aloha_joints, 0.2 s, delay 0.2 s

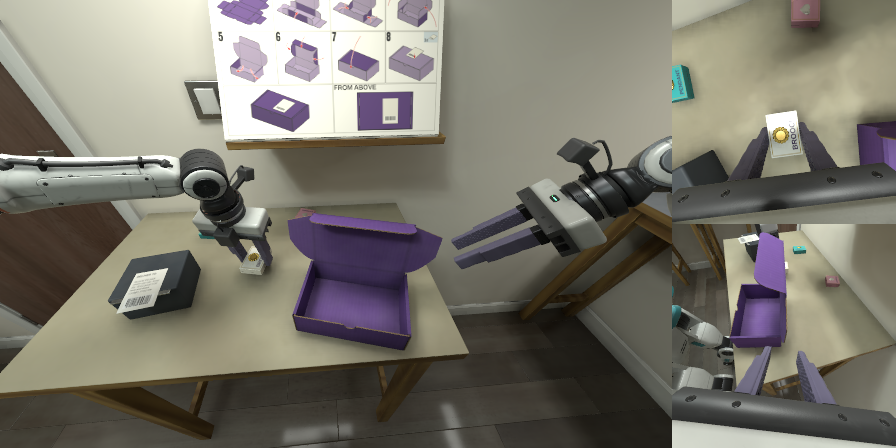R joints 55 50 -33 98 102 -92 -37, 476 -178 147, 5 66 -75, 98 -17 -9, 45. L joints 105 55 -111 111 85 -73 58, 483 261 42, 21 1 -98, 3 -100 0, 51. Torso joints 341. Base. Camera 154 13 459, 75 12 -65, 15 -99 0
[1.833, 0.962, -1.929, 1.931, 1.481, -1.271, 1.009, 0.40, 0.954, 0.874, -0.576, 1.716, 1.788, -1.601, -0.654, 0.35, 0.341, 0.000, 0.000, 0.000]

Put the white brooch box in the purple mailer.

[1.849, 0.965, -1.916, 1.934, 1.500, -1.295, 1.004, 0.37, 0.954, 0.875, -0.576, 1.716, 1.788, -1.600, -0.654, 0.35, 0.341, 0.000, 0.000, 0.000]
